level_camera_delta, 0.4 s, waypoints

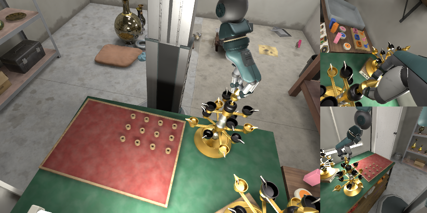R 250 394 387, 0 100 0, 44 0 -90, 4, tips 16 33 124, 17 59 125, 7 45 63. Base. Camera 700, 3 77 64, 100 -3 0

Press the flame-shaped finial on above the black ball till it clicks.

R500511500500500500496t502515495i501485495m500500500 B500500500
